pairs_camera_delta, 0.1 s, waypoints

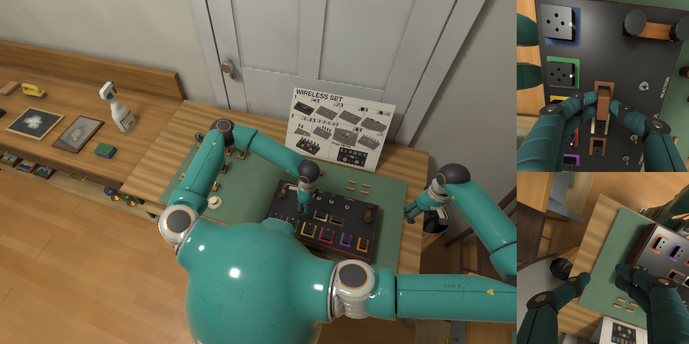R 521 144 946, 9 56 82, -99 14 1, 34, tips 0 -26 145, 12 25 146, -12 25 147. L 178 131 1115, 8 56 82, 31 -80 52, 15, tips 0 17 145, 12 -15 147, -12 -16 146. Base. Camera 1118, -8 -56 -82

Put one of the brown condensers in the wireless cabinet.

R: position x=+0 y=+0 z=-1 rotation rx=+0.0 ry=-0.7 rz=-0.6 grip=+1 thumb thumb_x=+0 thumb_y=+0 thumb_z=+0 index index_x=+0 index_y=+0 index_z=+0 middle middle_x=+0 middle_y=+0 middle_z=+0 | L: position x=-22 y=-24 z=-18 rotation rx=+0.0 ry=-0.1 rz=+0.1 grip=+13 thumb thumb_x=+0 thumb_y=+7 thumb_z=+0 index index_x=+0 index_y=-8 index_z=+0 middle middle_x=+0 middle_y=-7 middle_z=+0 | base forward=+0 left=+0 turn_left=+0.0
